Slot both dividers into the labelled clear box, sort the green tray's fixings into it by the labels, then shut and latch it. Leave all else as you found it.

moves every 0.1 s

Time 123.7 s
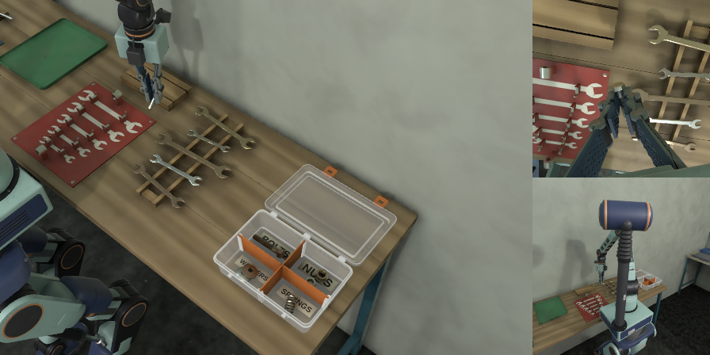C552 R436731493499600500597501476008e397601443

R534500457499499499500
R534499457500499500500
R533500458500499500500e511501480
R533500458499499500500
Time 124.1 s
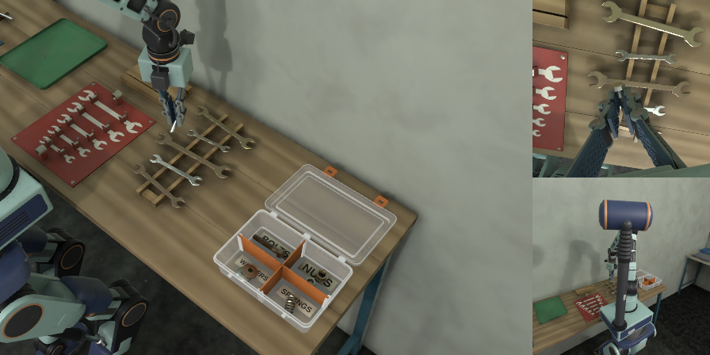C552 R450731475500600501597501477008e400601435

R534500457499498499500
R534500457
R534500457
R534500457500499500500
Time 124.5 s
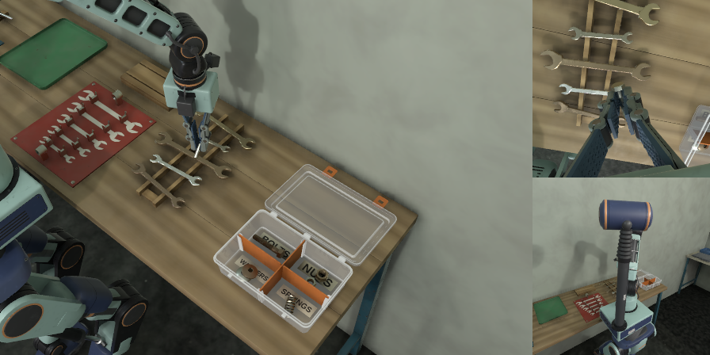C552 R465731456500600500598500479008e406603427

R533500458
R533500458
R533500458499499499500
R534500457
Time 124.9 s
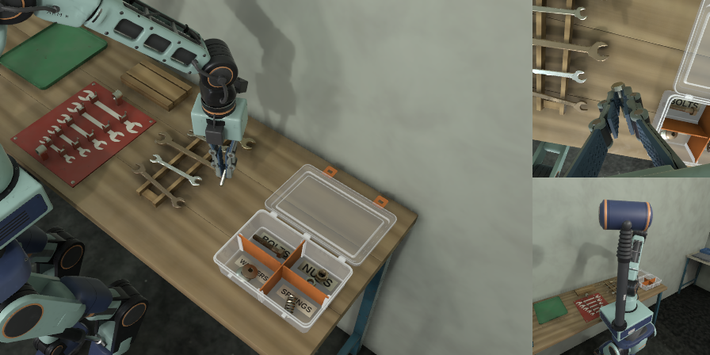C552 R480730438500600500598500481008e412607420

R533501458500499500500
R534501458500498500500
R533501458
R532501459
